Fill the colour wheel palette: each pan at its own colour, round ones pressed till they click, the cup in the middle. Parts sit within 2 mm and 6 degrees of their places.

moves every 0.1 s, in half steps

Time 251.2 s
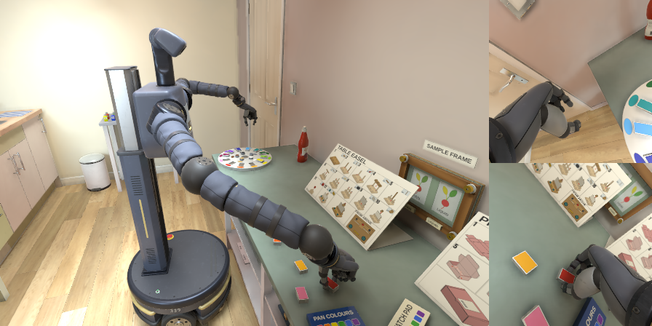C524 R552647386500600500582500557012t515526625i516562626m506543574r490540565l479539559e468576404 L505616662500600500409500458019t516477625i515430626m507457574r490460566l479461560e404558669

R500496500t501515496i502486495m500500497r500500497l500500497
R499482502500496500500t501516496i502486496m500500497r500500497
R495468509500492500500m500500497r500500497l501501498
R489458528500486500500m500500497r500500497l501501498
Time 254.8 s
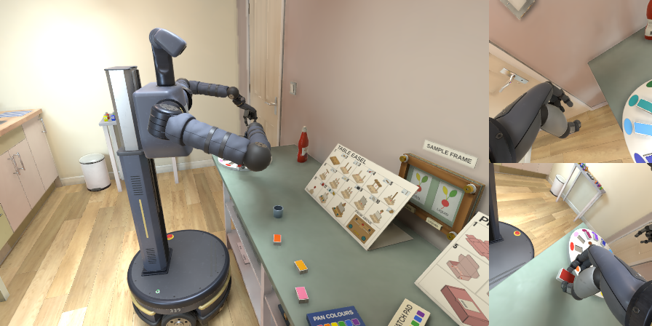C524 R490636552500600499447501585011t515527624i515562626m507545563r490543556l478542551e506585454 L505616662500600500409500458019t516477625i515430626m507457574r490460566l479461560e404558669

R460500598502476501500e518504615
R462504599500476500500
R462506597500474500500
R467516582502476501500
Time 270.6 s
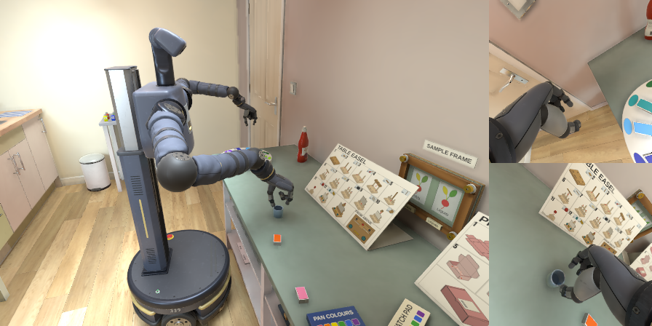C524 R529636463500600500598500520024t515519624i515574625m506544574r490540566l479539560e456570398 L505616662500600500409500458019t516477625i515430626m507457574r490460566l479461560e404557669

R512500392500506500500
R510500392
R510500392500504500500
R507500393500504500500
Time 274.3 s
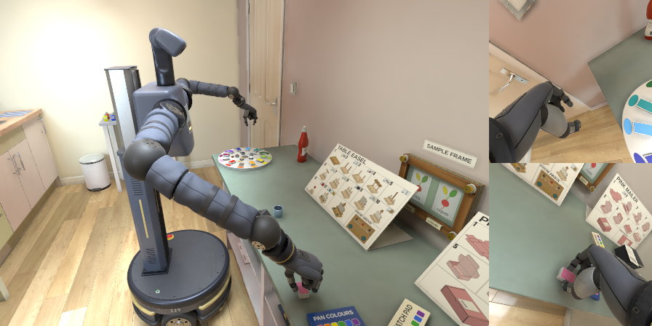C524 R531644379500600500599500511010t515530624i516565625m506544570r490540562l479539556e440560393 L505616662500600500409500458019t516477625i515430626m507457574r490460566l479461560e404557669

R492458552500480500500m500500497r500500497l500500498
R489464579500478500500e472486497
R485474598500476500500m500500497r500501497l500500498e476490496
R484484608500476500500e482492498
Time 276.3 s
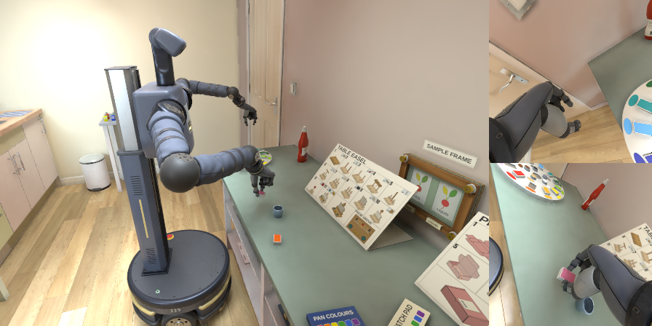C524 R509636489500600500553500585010t515530624i516565625m506545563r490543556l478542550e457571398 L505616662500600500409500458019t516477625i515430626m507457574r490460566l479461560e404557669

R469498603500476500500e575542541
R467500603500476500500
R469500603500476500500
R467500603502476501500
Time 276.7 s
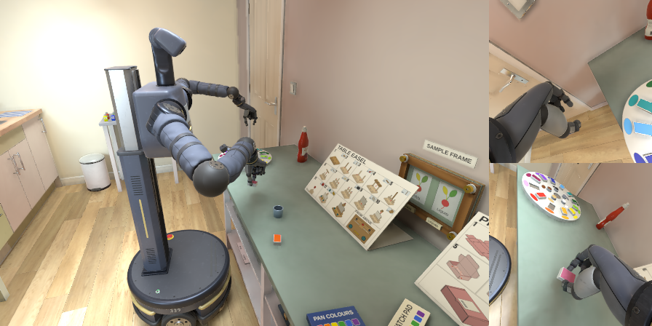C524 R503636511500600500537500593010t515530624i516565625m506545563r490543556l478542550e474581409 L505615662500600500409500458019t516477625i515430626m507457574r490460566l479461560e404557669

R465498602502476501500
R465498602500476500500
R465500602500476500500
R463500602500476500500
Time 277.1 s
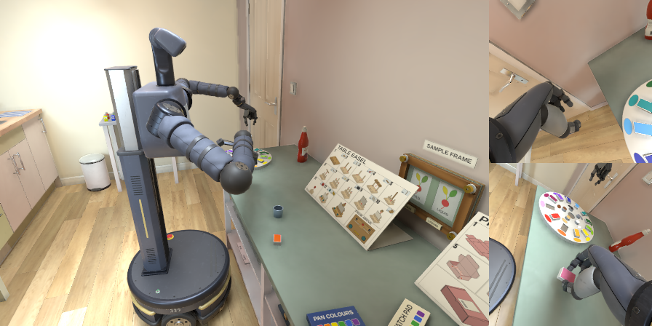C524 R495636533500600500519500598010t515530624i516565625m506545563r490543556l478542550e489590427 L505616662500600500409500458019t516477625i515430626m507457574r490460566l479461560e404557669

R461500601501476498500e555522602
R461498601503476499500
R462498599502476501500
R460500598500476500500
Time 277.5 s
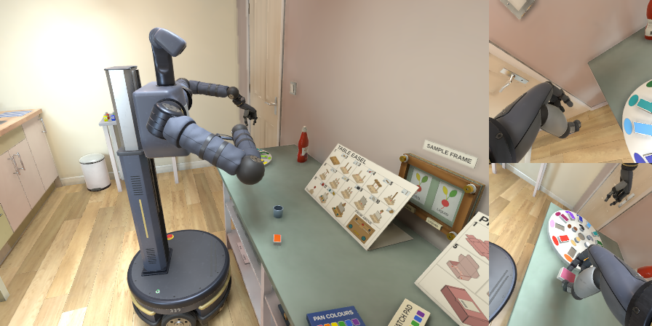C524 R487635555500600500501500600010t515530624i516565625m506545563r490543556l478542550e500594449 L505616662500600500409500458019t516477625i515430626m507457574r490460566l479461560e404557669

R459500600500478500500
R457500600502478501500
R457500600502476501500
R455502599501476498500
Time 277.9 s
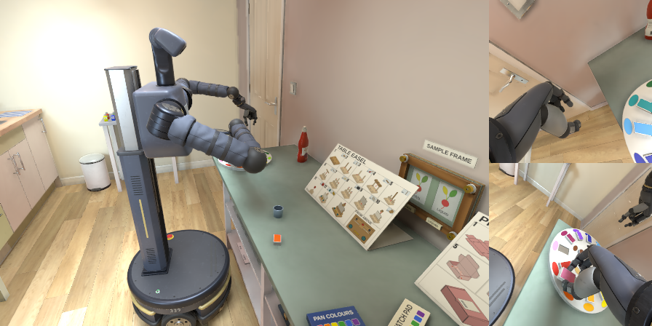C524 R478636577500600500484500599010t515530624i516565625m506545563r490543556l478542550e504596473 L505616662500600500409500458019t516477625i515430626m507457574r490460566l479461560e404557669

R457506595501476498500
R463516583502478501500
R470522566502480501500
R480522542502484501500
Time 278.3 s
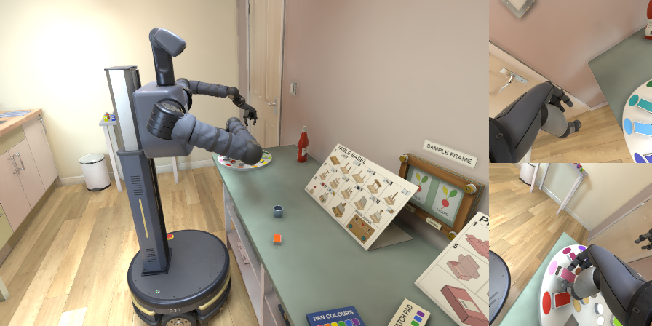C524 R471639593500600500468500595010t515530624i516565625m506545563r490543556l478542550e501597493 L505616662500600500409500458019t516477625i515430626m507457574r490460566l479461560e404557669

R489518522502490501500e495500523
R495510509
hold
hold
R501500498
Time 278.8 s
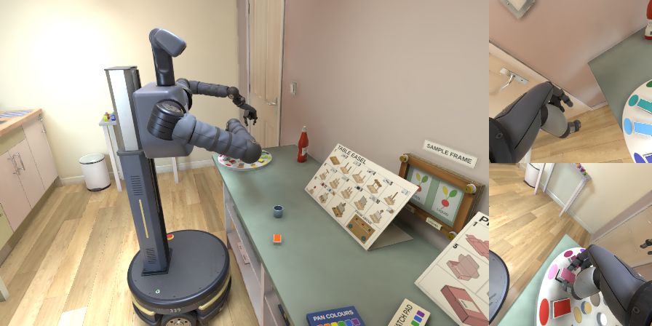C524 R470641595500600500466500594010t515530624i516565625m506545563r490543556l478542550e501597496 L505616662500600500409500458019t516477625i515430626m507457574r490460566l479461560e404558669

hold
hold
R501502498500502500500
R501506498
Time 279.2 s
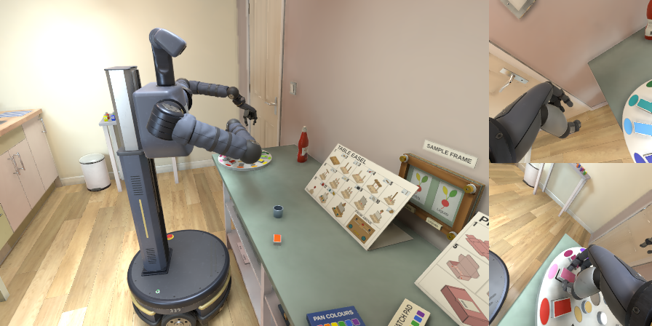C524 R470642595500600500466500594010t515530624i516565625m506545563r490543556l478542550e501597496 L505616662500600500409500458019t516477625i515430626m507457574r490460566l479461560e404558669

R500512500500502500500
R500514500
hold
R501502498
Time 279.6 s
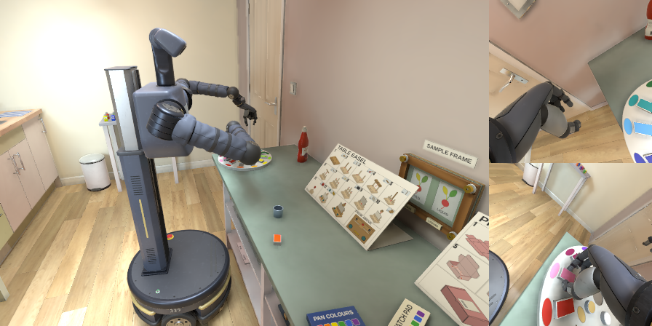C524 R470644595500600500467500594010t515530624i516565625m506545563r490543556l478542550e500598496 L505616662500600500409500458019t516477625i515430626m507457574r490460566l479461560e404558669

hold
R500500500
hold
hold
hold
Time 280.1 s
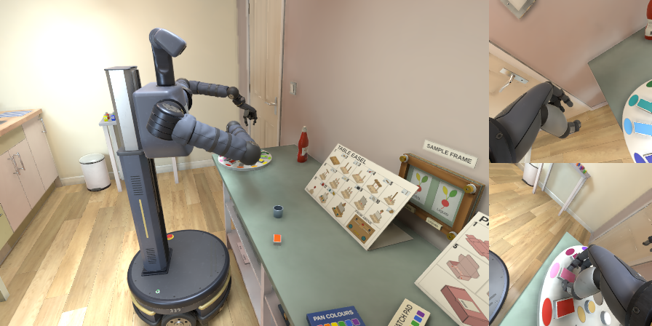C524 R470644595500600500467500594010t515530624i516565625m506545563r490543556l478542550e500599496 L505616662500600500409500458019t516477625i515430626m507457574r490460566l479461560e404558669

Rt501506499i500494499
R500500500t501500500i500499500
Rt500499500i500501500
R501498498t500498500i501503500
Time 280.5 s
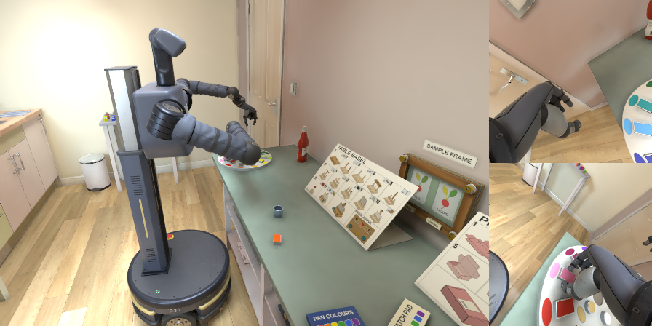C524 R470644595500600500467500594013t516528624i516566625m506545563r490543556l478542550e500599496 L505616662500600500409500458019t516477625i515430626m507457574r490460566l479461560e404558669

R501484496t500497500i501504500
R503470490500502500500t500491500i500508500m500499503r500499502l500499501
R509466471498506499500t499487500i499511500m500499507r500496504l501498505
R517472449498508499500i499509500m500498507r500499505l500499504
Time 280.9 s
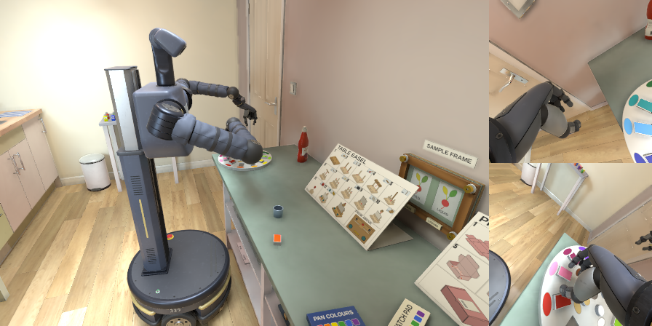C524 R472638591500600500470500595028t515517624i516577625m506544568r490541559l478540554e502596493 L505616662500600500409500458019t516477625i515430626m507457574r490460566l479461560e404558669

R525480422500508500500t500494500i499506500m500500506r500499503l501498504
R531488403500508500500t500497500m500500505r500501504l501499504
R534494393500508500500l501499504
R533498393500506500500r500501503
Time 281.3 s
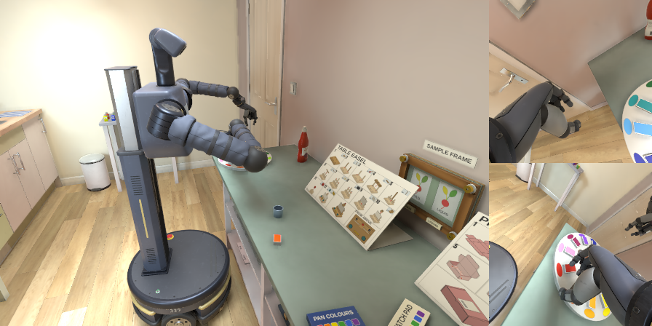C524 R478636570500600501475500597034t515513624i515580625m506543574r490541563l479539558e504595473 L505616662500600500409500458019t516477625i515430626m507457574r490460566l479461560e404558669

R532500395500506500500r500500502
R534500395497508501500l500500501
R534500393497508501500r500499501e476476385
R534500393500508500500r500499501e467472382
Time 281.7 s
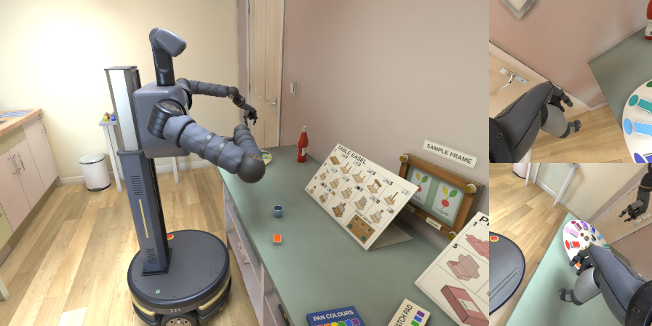C524 R485636547500600500481500598034t515513624i515580625m506543574r490541565l479539560e501593448 L505616662500600500409500458019t516477625i515430626m507457574r490460566l479461560e404557669

R534500395500508500500e458472388
R534502395497508501500e452470396
R534500395497508501500
R534500395500508500500
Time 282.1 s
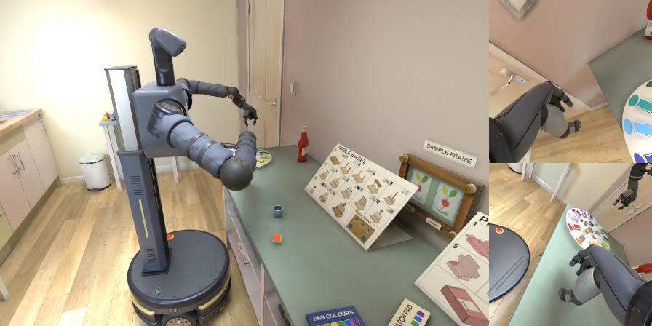C524 R491636527500600500486500599034t515513624i515580625m506543574r490540566l479539560e490586425 L505616662500600500409500458019t516477625i515430626m507457574r490460566l479461560e404557669

R534500395500508500500
R534502393500508500500
R534502395500508500500
R534500395498508499500
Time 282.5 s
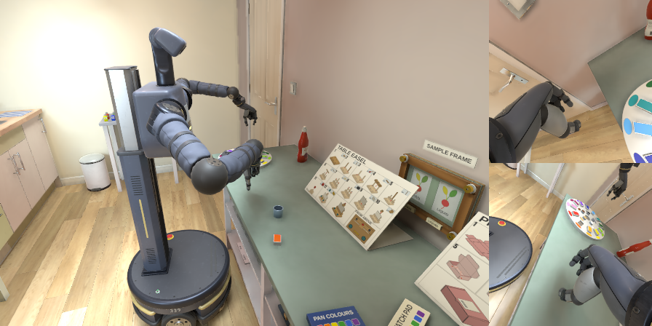C524 R499636502500600501493499600034t515513624i515580625m506543574r490540566l479539560e473578408 L505616662500600500409500458019t516477625i515430626m507457574r490460566l479461560e404557669

R534500395497508501500
R534500395499508502500
R534500395500506500500
R534500393498506499500
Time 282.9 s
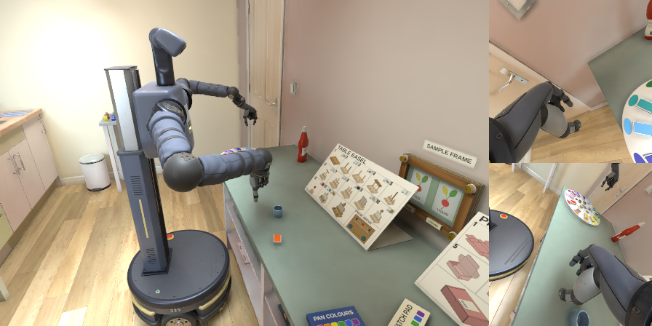C524 R505636482500600501498499600034t515513624i515580625m506543574r490540566l479539560e459571399 L505616662500600500409500458019t516477625i515430626m507457574r490460566l479461560e404557669

R534502393498508499500
R534500395500508500500
R534500395500508500500
R534502395500508500500
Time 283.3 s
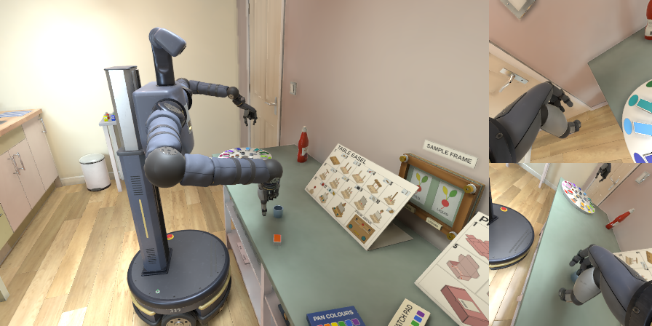C524 R513636456500600501505499600034t515513624i515580625m506543574r490540566l479539560e450566395 L505616662500600500409500458019t516477625i515430626m507457574r490460566l479461560e404557669

R534506393498508499500
R533510397497508501500
R528518412499508502500
R522524431500506500500
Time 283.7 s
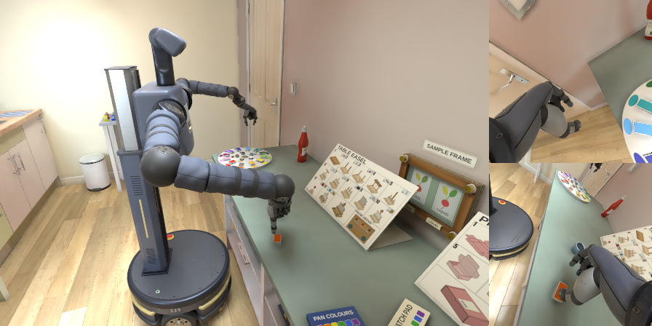C524 R519639436500600501511499599034t515513624i515580625m506543574r490540566l479539560e448565395 L505616662500600500409500458019t516477625i515430626m507457574r490460566l479461560e404557669

R515524454498504499500
R509520473498504499500
R507514492
R506512502
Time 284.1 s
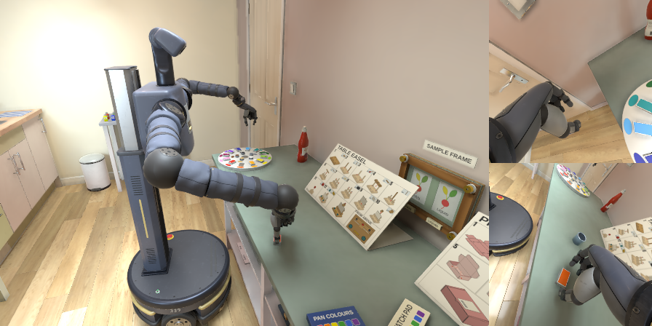C524 R521643431500600500513500599034t515513624i515580625m506543574r490540566l479539560e449567395 L505616662500600500409500458019t516477625i515430626m507457574r490460566l479461560e404557669

hold
hold
hold
R500512500t500505500i500496500
R500524500i500495500
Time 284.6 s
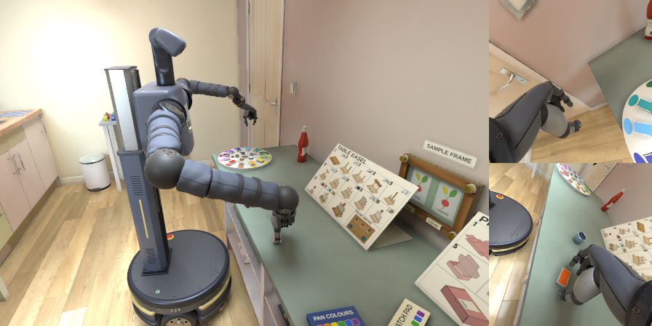C524 R522644431500600500513500599033t515514624i515580625m506543574r490540566l479539560e450567396 L505616662500600500409500458019t516477625i515430626m507457574r490460566l479461560e404557669

R499522502t500505500i500495500
R500510500500498500500t500504500i500495500
R500502500t500503500i500495500
R500500500500500500500t500503500i500495500
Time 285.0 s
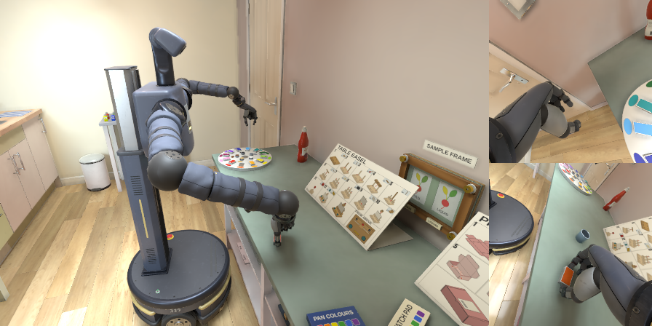C524 R522647431500600500512500599024t515520624i515573625m506543574r490540566l479539560e451569396 L505616662500600500409500458019t516477625i515430626m507457574r490460566l479461560e404557669

Rt500503500i500495500
Rt500499500i500499500
Rt501505499i501495499r500500499l500500499
R500498500t501511498i502490497m500500497r500500497l501500497
R499484504t501515498i502487497
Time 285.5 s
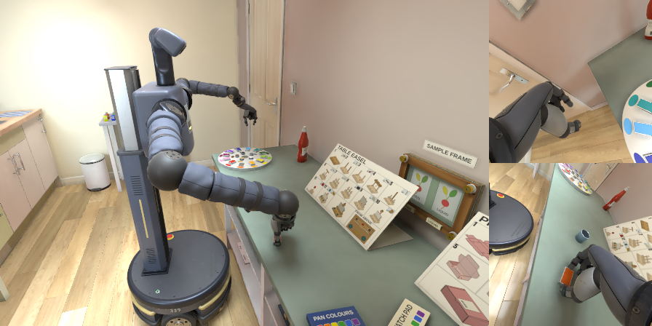C524 R522647431500600500512500599021t515521624i516570625m507543573r490540564l479539558e451569396 L505616662500600500409500458019t516477625i515430626m507457574r490460566l479461560e404557669

R497466510m500500497r500500497l501501497
R493458529t501514497i501487497m500500497r500500497l501501497
R487456553m500500497r500500497
R482464580500502500500m500500497r500500497l500500498
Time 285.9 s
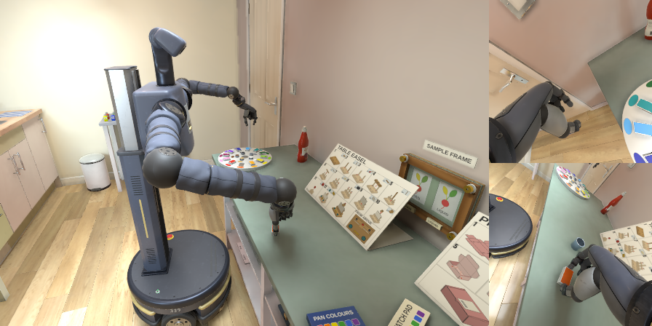C524 R520639437500600500512500599020t515522624i516570625m507543569r490540560l479540555e449566395 L505616662500600500409500458019t516477625i515430626m507457574r490460566l479461560e404557669

R478474600m500500497r500501497l500500498
R475486610
R475492610m500500497r499501498l500501498e525506506
R475498610
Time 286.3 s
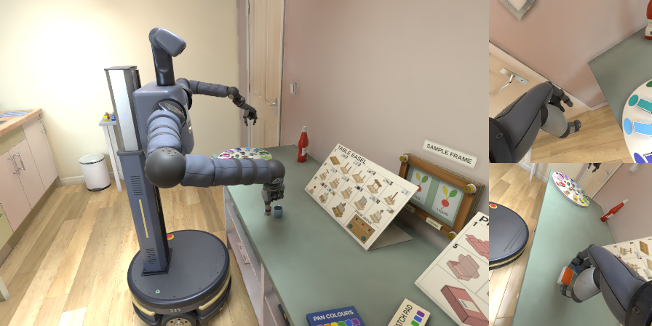C524 R515636460500600500513500599020t515522624i515570625m507543565r490541558l479540552e451567396 L505616662500600500409500458019t516477625i515430626m507457574r490460566l479461560e404557669

R477498610
R474500612502502501500m500501499r500501499l500501499
R475500610
R476500608
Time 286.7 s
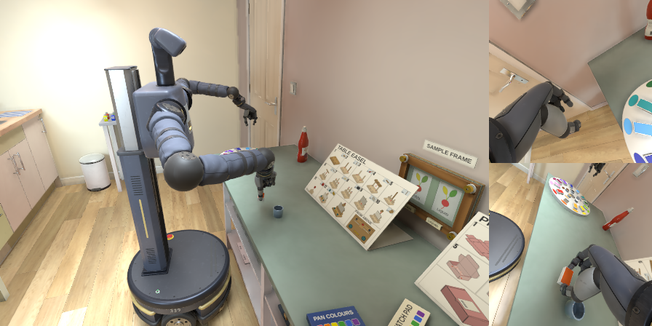C524 R511636484500600500514500599020t515522624i515570625m507544563r490542556l478541551e461572400 L505616662500600500409500458019t516477625i515430626m507457574r490460566l479461560e404557669

R475500610500502500500
R475500610e573526547
R475498610e575526554
R478498608
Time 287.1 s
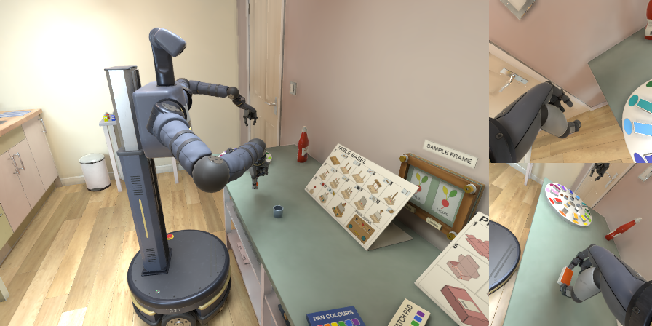C524 R506635507500600500514500599021t515522624i515570625m507544563r490542556l478541551e476578410 L505616662500600500409500458019t516477625i515430626m507457574r490460566l479461560e404557669

R475500610
R475500610500502500500
R476500608
R476500608
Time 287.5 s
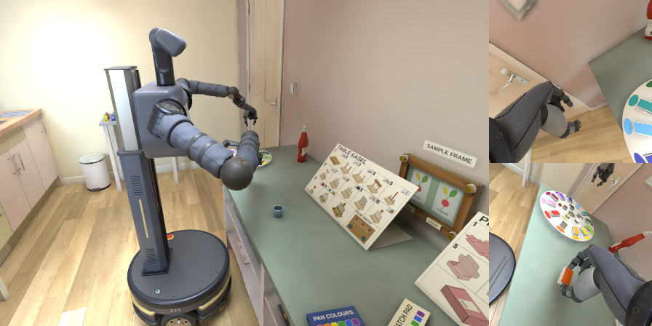C524 R501636531500600499515501599021t515522624i515570625m507544563r490542556l478541551e492587428 L505616662500600500409500458019t516477625i515430626m507457574r490460566l479461560e404557669

R475500610502502501500
R475498610
R476500608
R476504608e527518612
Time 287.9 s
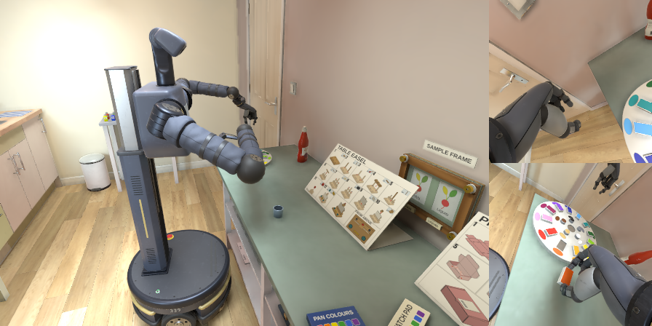C524 R496636554499600500516500599021t515522624i515570625m507544563r490542556l478541551e501594451 L505616662500600500409500458019t516477625i515430626m507457574r490460566l479461560e404557669

R476508606e519514611
R479514592501502498500
R483522572
R489522547
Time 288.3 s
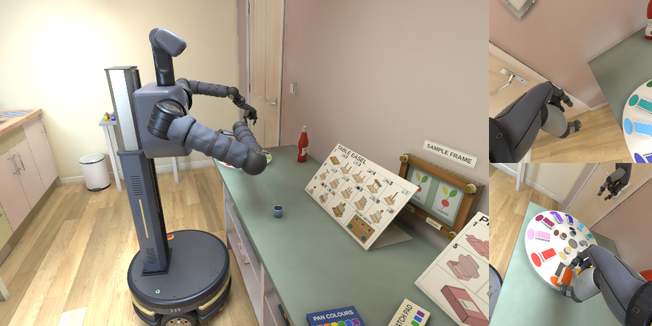C524 R492639574500600499517501599021t515522624i515570625m507544563r490542556l478541551e503597472 L505616662500600500409500458019t516477625i515430626m507457574r490460566l479461560e404558669

R494518525
R499510510
hold
hold
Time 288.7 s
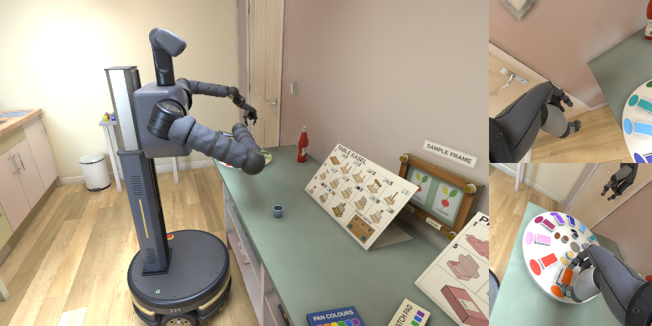C524 R491641578500600500517500599021t515522624i515570625m507544563r490542556l478541551e503599475 L505616662500600500409500458019t516477625i515430626m507457574r490460566l479461560e404558669

hold
R501502498
R502506501
R502512501
R500514500
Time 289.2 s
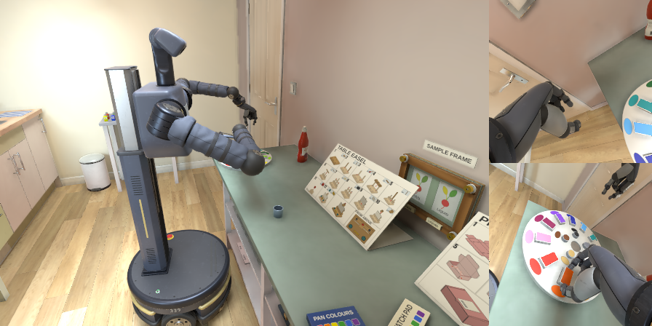C524 R491643578500600500517500599021t515522624i515570625m507544563r490542556l478541551e502600475 L505616662500600500409500458019t516477625i515430626m507457574r490460566l479461560e404558669

R500510500
hold
hold
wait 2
R500502500500498500500t501507499i501493499
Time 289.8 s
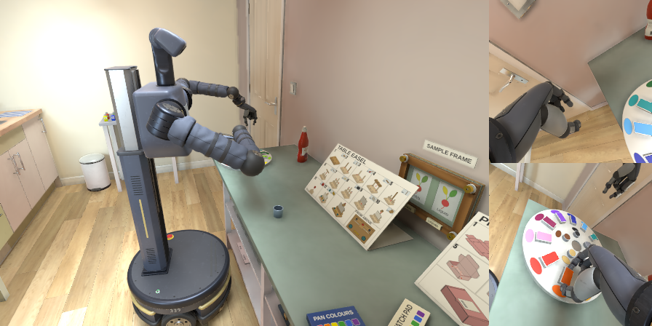C524 R491644578500600500517500599021t515522624i515570625m507544563r490542556l478541551e502600475 L505616662500600500409500458019t516477625i515430626m507457574r490460566l479461560e404558669

Rt500501500i500499500
Rt500499500i500501500
R501498498t500497500i500503500
R501484496500502500500t500496500i500504500
R503470490500504500500t500493500i500508500m500499503r500499502l500499501
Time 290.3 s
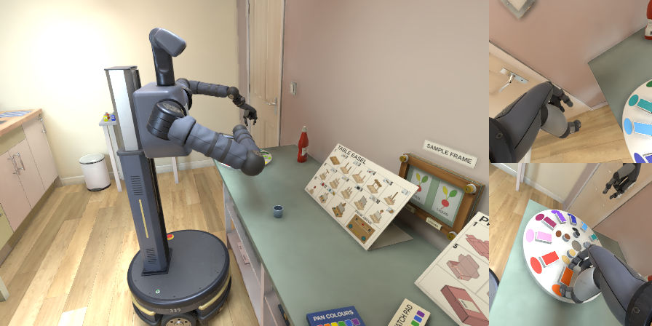C524 R491643578500600500517500599026t515518624i515574625m507544563r490542556l478541551e502600475 L505616662500600500409500458019t516477625i515430626m507457574r490460566l479461560e404558669

R509466471500508500500m500500506r500497503l501497503
R517472447500510500500m500500506r500499506l501498505
R526480418500512500500m500500506r500500504
R533488399500512500500m500500505r500499503l500500502e493482397
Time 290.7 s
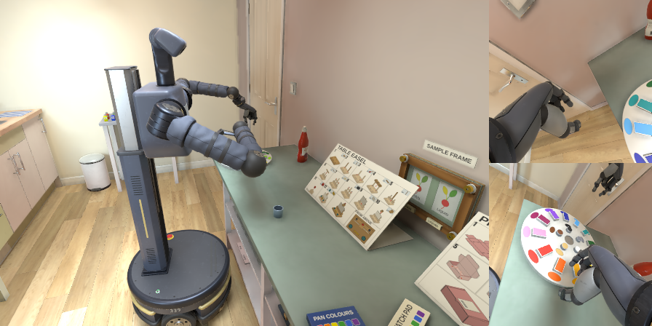C524 R495637567500600500523500597034t515513624i515580625m507544570r490540562l479539555e503597464 L505616662500600500409500458019t516477625i515430626m507457574r490460566l479461560e404558669

R535494392500512500500r500500502l500500502e484480388
R535498392500512500500r500500502e473480388
R535500392499514502500m500500501r500500502e464478390
R535500392499514502500r500500502l501500502e457474394
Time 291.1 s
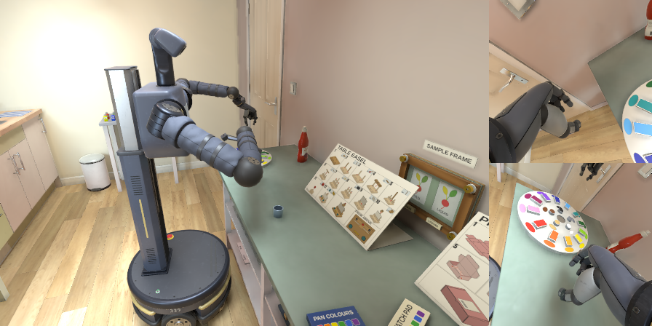C524 R502636544500600500533500594034t515513624i515580625m507544574r490540564l478539557e497593440 L505616662500600500409500458019t516477625i515430626m507457574r490460566l479461560e404558669

R535500392500512500500r500500502e449468397
R535500392498512499500l500500502
R535500392498512499500
R535500392500512500500
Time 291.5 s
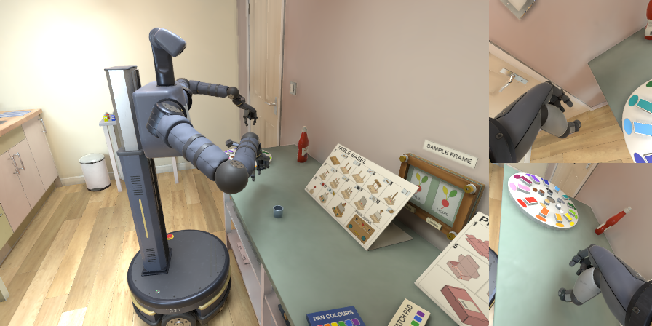C524 R509636520500600500541500591034t515513624i515580625m507544574r490540566l479539560e485585419 L505616662500600500409500458019t516477625i515430626m507457574r490460566l479461560e404557669

R535500392500512500500
R535500392500512500500
R534502393499512502500
R537502392499514502500
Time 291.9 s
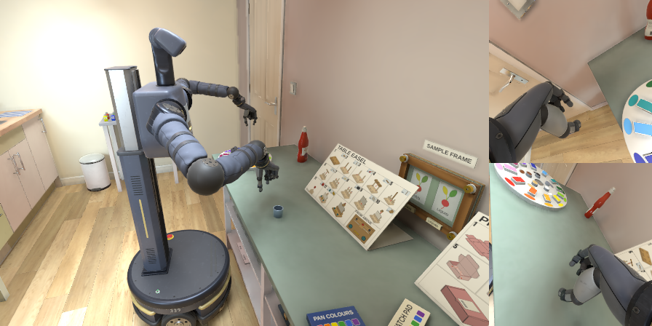C524 R516636497500600500549500587034t515513624i515580625m507544574r490540566l478539560e469577405 L505616662500600500409500458019t516477625i515430626m507457574r490460566l479461560e404557669

R537500392500514500500
R534498395498512499500
R529500409498512499500
R523502428500510500500
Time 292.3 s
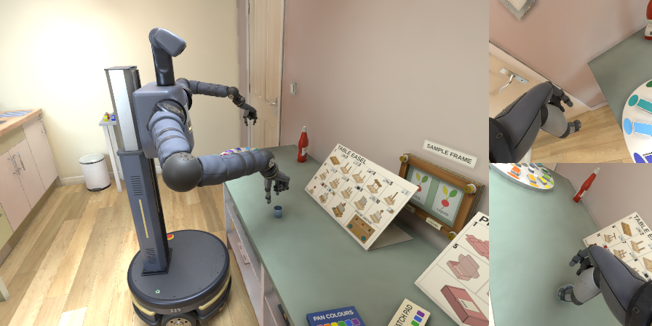C524 R523636477500600500557500582034t515513624i515580625m507544574r490540566l478539560e457570398 L505616662500600500409500458019t516477625i515430626m507457574r490460566l479461560e404557669

R515504452500508500500
R511506474
R507508490500502500500
R507510498
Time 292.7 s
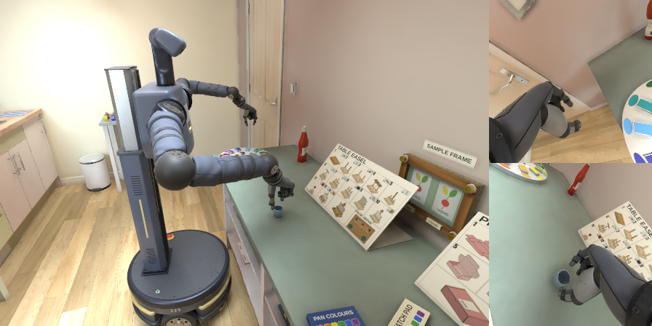C524 R526637468500600500561500580034t515513624i515580625m507544574r490540566l478539560e455569397 L505616662500600500409500458019t516477625i515430626m507457574r490460566l479461560e404557669

R504508501
hold
hold
hold
R497516501t500505500i500495500
